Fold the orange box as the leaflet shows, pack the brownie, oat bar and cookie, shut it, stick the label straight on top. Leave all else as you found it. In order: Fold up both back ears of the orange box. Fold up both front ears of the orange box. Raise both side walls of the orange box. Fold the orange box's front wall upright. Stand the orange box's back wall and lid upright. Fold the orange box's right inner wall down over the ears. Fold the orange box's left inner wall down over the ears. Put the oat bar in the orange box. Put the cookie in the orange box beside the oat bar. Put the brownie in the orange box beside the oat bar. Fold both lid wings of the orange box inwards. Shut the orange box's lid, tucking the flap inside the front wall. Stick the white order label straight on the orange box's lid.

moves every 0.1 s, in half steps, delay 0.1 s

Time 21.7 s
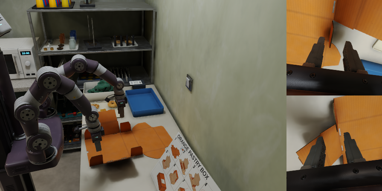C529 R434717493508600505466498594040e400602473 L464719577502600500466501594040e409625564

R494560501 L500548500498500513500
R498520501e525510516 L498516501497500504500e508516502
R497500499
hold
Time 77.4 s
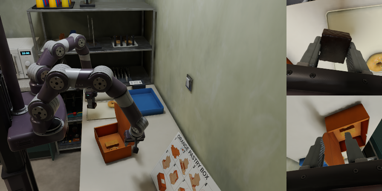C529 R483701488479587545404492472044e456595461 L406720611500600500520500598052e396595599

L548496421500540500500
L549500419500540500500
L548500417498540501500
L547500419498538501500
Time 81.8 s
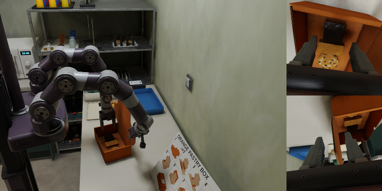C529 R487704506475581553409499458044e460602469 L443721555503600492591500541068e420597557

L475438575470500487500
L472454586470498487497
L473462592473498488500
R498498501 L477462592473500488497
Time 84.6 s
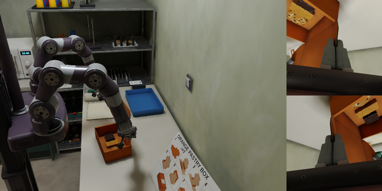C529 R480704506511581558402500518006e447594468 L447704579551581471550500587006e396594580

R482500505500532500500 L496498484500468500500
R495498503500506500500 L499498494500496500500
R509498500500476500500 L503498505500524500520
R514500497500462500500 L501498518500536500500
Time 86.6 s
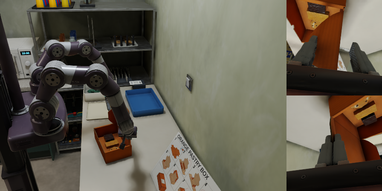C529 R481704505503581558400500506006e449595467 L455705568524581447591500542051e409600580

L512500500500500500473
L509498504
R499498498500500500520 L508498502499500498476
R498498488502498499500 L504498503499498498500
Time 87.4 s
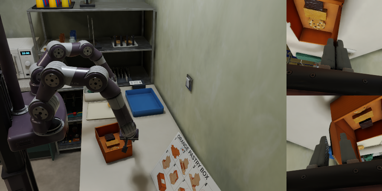C529 R484704496498581559400500496026e452597461 L458705569525581447591500542007e411601580

R578506510500474500514
R546504543500472500500
R499500557499468498536
R461496549499466498500
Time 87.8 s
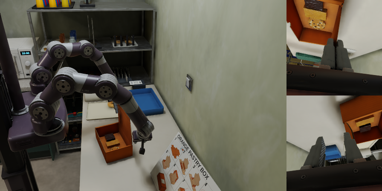C529 R494706502484581557403500474067e460605465 L458705569524581446591500542007e411601580

R438494536502470499500
R434496538502480499500
R441498546500490500500
R450498555500496500500
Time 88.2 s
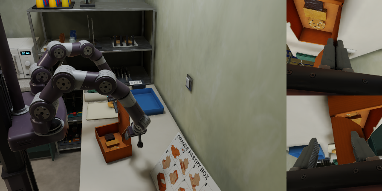C529 R481705511476581553409500458067e456602472 L458705569525581447591500542007e411601580

R462498555
R480498538501500502500
R497498520501500502478
R507498508
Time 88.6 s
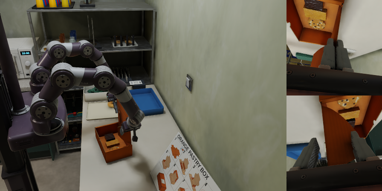C529 R477705520475581553409500458053e454601477 L458705569525581447591500542007e411601580

R507500505502502499460
R506500503502502499460
R506498503500500500491
R504498503500500500495
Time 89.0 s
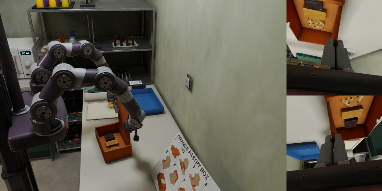C529 R479705521475581553409500458008e455602478 L458705569525581447591500542007e411601580

hold
hold
hold
hold
R488500495
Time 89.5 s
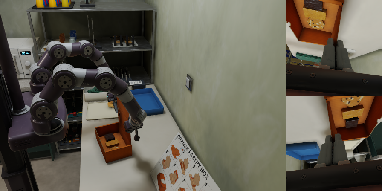C529 R479705521475581554409500458007e455602478 L458705569525581447591500542007e411601580

R482502492500500500528
R482504480500500500500
R488502470500500500540
R514486458497500499526
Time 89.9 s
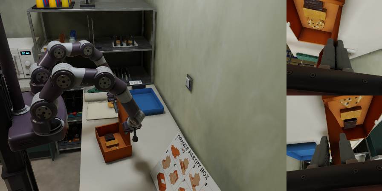C529 R477706518476581554409500459048e454601476 L458705569525581447591500542007e411601580

R533466457495500498462
R541438482491500496500 L499498498
R535418518488500495500
R519412547487500493500
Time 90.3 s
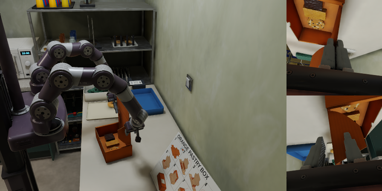C529 R484696513478584550409500459012e453593474 L458705569525581447591500542007e411601580

R502420565487500493500
R481438579486500496500
R466456587486500496500
R457462592488498495500
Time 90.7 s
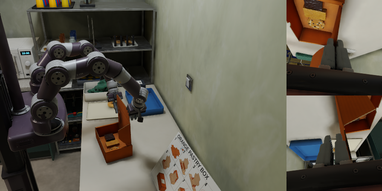C529 R483681528482589541409500459010e445584484 L458705569525581447591500542007e411601580

R456464590490498494500
R455466580490500494500
R455472563490500494500
R456484528488500495500
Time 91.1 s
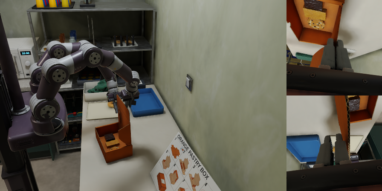C529 R474674546486593533409500459010e436579494 L458705569525581447591500542007e411601580

R459496495485500494512
R462512480483500493500
R464526481480500493523
R468540483477500492500
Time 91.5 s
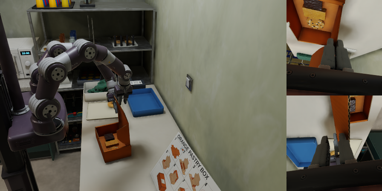C529 R466675547492597522409501459036e431577497 L458705569525581446592499540007e411601580

R475550488476500490519
R483562489475500491500
R488564491477500492506
R497556495488500495500
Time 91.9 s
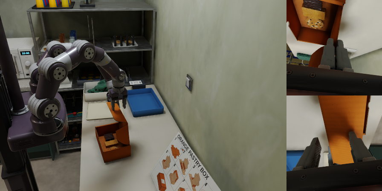C529 R462685545499600504409500459065e429582504 L458705569525581446591499541007e411601580

R501542497496500497492
R500528496
R494518494500500500489 L499498498502498499500
R480520488502500499500 L489500492507500487500
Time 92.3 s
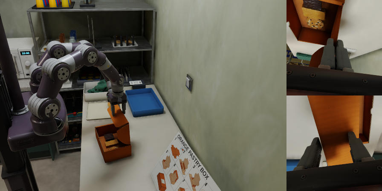C529 R462693545501600500409500459054e430586507 L458705569525581446591499541007e411601580

R464524481 L477502487512500475500
R460524476503500496500 L472504486512500473500
R462522477 L477506487512500475500
R468522479501500497510 L480508488508500482500
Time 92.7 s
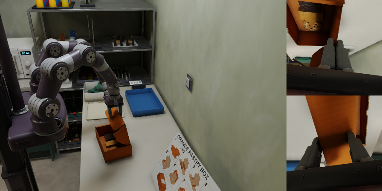C529 R455696542503600502409503459055e427585506 L454706567540579453589479540007e404599578

R478520485e497506504 L480512488501500497500e456526474
R486518487500500500507e502508508 L478516489498502508528e480522488
R491510491 L472522495492500518500e503514505
R491510491501500497500 L474518510492500518533
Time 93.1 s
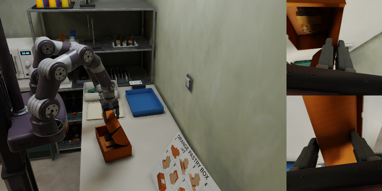C529 R451699540505600503409505459068e426585507 L450709566543578455588475540035e398603575

R486516492500500496500 L465520535491500521500
R483518489502500495500 L473522551493500520503
R486518492 L518524545497500515500
R492514493501500497500 L564526533501500511530
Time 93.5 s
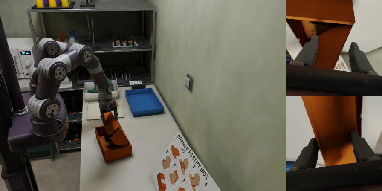C529 R448702539508600504409509459068e424586507 L445714574532580450591489541064e401608583

R497512495 L591530525505500509500
R497510495500500500503 L600530516505500509500
R496508493501498497500 L602532503506498506500
R496508493 L598534483507498505500
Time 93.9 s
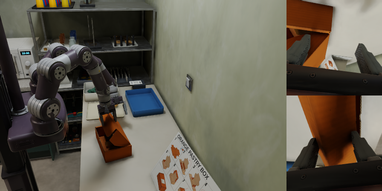C529 R447704539510599504409511459071e423587507 L464721579525584451591496540094e413622582

R496506493501500497500 L581536453507498505500
R496506493501500497503 L565536428506498503500
R496508493 L552536412506498503500
R497508495502500499500 L543534408505500504500
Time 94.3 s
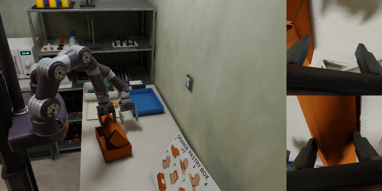C529 R446706538512599505410513459074e422587507 L481729569522587455591498541094e422633573

R497506495502500499500 L529528425504500503500
R498506496501500497500 L518520445
R498504496 L508508473500498500500
hold
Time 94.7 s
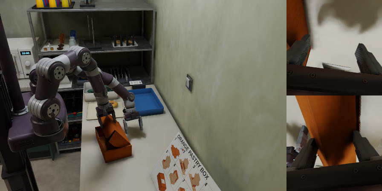C529 R446706538513599506410514459074e422588507 L486735555519588457591500541094e425639565

R501502497498500501503 L499496498500500500500
hold
R501500497500500500500
hold
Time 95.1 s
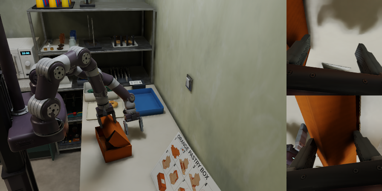C529 R446707538512599506410514459077e422588507 L486735555519588457591500541094e425638565

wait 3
R499500498
L500498496
hold
hold
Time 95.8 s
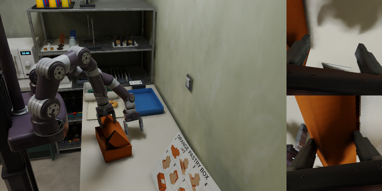C529 R446707538512599506410514460077e422588507 L487735554519588457591500541094e425638565

hold
R500508500501500497497 L488498495
R498516501503502496500 L481498490500502500500
R493528499 L485498493
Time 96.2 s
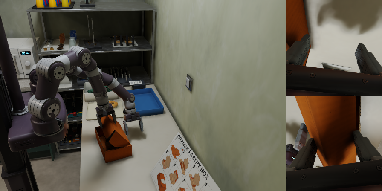C529 R446708538513599506410515460075e422589508 L485735554519588457591500541094e425637565

R487538493502500499490 L494498497
R486540492500500500487
R485538493
R485534493
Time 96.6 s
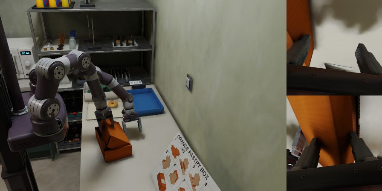C529 R444715537515599507410516461063e421596508 L484735553519588457591500540094e425636565

R485532493
R484530491497500504500
R480528488496500509514
R477530487495500512500
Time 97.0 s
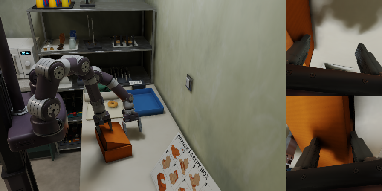C529 R441721536514599506409515460063e420600510 L484735553519588457592500540094e425636565

R478530489495500512513 L497492504502500499500
R484532491495500512500 L490458524504500500500
R490532494496500509500 L481424545508500502500
R495520496497500506500 L465414558513500507500
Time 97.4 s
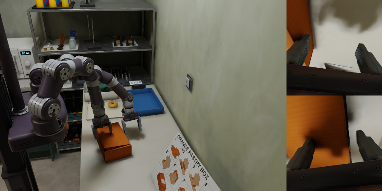C529 R437728534505600502409506460088e425604517 L483729557519589459591499541094e423627567

R498498496 L450420564519500510460
R501458490 L435432565522500511460
R513418482499500503500 L426444565523502513460
R534416463 L420450567523502513465
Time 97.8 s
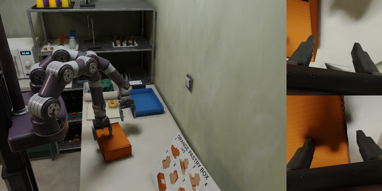C529 R438723533503600501409503460088e426596515 L472714571514595472591499541052e417608570

R557436446497500504500 L418452567523500513500
R568454440 L418452570525500512500
R563468445499500503500 L419454569525500512500
R537484464 L420454567523500513500
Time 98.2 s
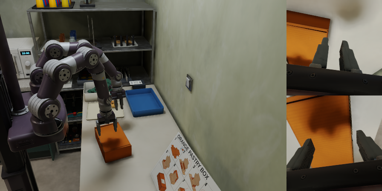C529 R450711522500600501409501460088e435587504 L454704586507599488591499541026e408593572

R513492486 L423456563520502512500
R501496497 L450472541514502508500
L481488515
hold
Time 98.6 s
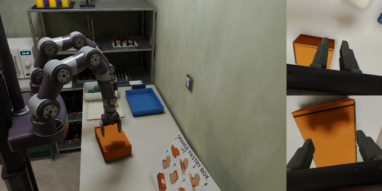C529 R453709519500600500409500460088e436587502 L442697596501600500592499540026e402587573

hold
hold
hold
hold
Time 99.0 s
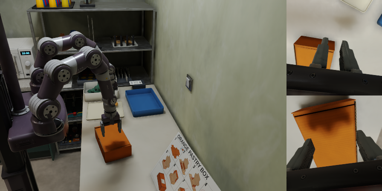C529 R453709519500600500409500460088e436587502 L442697596500600500592500540026e403587573

hold
R499498498
hold
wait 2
B500502500
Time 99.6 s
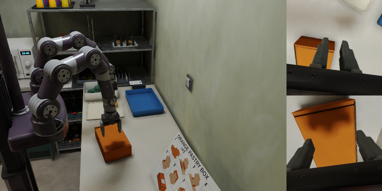C529 R453709519500600500409500460088e436587502 L442697596500600500592500540026e403587573

B500507499
B500514498
B500521498
B501528497
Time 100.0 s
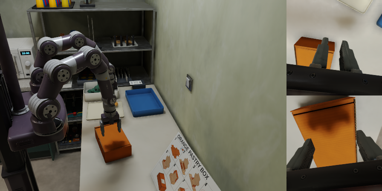C529 R452709522500600501408500460088e433587507 L441697599500600500592500540026e401587578

B501535496
B501542495
B500548495
B501553494
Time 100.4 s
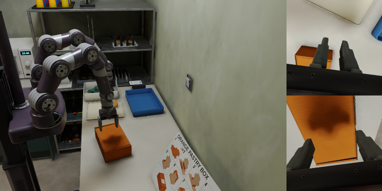C529 R446709536500600500408500461088e427587522 L436697613500600500592500539026e395587594

B501558494
B501561493
B501565493
B501567492
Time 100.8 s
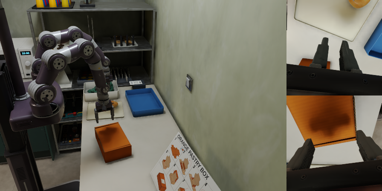C529 R436709558500600500407500463088e417587545 L428697635500600500593500537026e386587617

B501570492
B501571492
R497498499 B502570493
B502569493
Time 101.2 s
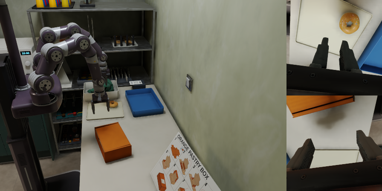C529 R425709584500600500406500465088e406587571 L419697662500600500594500534026e377587644

B501567492
B501565492
B501562493
B501559494
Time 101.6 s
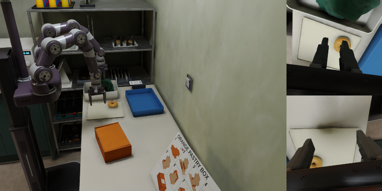C529 R416709609500600500406500467088e396587596 L411697687500600500595500532026e369587670

B501554494
B501549494
B501544495
B500537496
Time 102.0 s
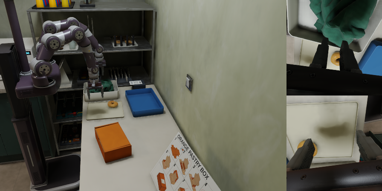C529 R409709630500600500405500469088e389587616 L405697707500600500595500531026e363587690

B500530497
B500524497
B501516498
B500509499
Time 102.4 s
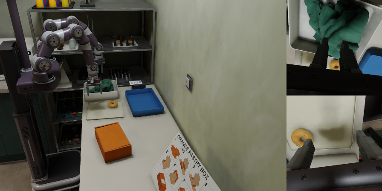C529 R405709640500600500405500470088e386587625 L402697718500600500595500530026e361587700

hold
hold
hold
hold
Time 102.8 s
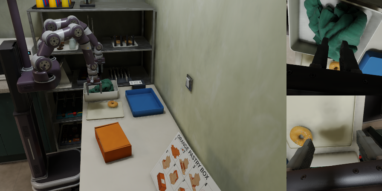C529 R405709641500600500405500470088e385587626 L402697719500600500596500530026e360587700

hold
L522502506504488491500
L545506512507478480500
L560512513510484472500
